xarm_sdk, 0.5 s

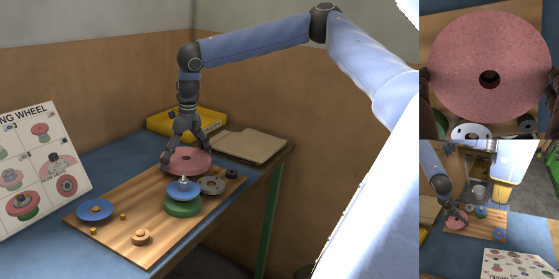R 777 -282 61, -1 -1 -100, -8 -100 1, 152, tips 0 -98 173, 15 97 174, -15 97 174. Base. Camera 55 511 632, 56 -71 -42, -76 -64 7
arm.set_servo_cartesian([776.8, -282.5, 61.0, 179.5, 0.4, -4.8])
arm.set_gripper_position(850)
arm.move_thumb(0.0, -98.2, 173.0)
arm.move_index(15.2, 97.3, 174.2)
arm.move_middle(-15.2, 97.3, 173.5)
base.move(0.0, 0.0, 0.0)

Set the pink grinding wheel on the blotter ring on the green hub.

arm.set_servo_cartesian([775.6, -281.7, 80.8, 179.5, 0.3, -4.8])
arm.move_thumb(0.0, -64.4, 183.3)
arm.move_index(15.2, 68.2, 183.3)
arm.move_middle(-15.2, 74.8, 181.2)
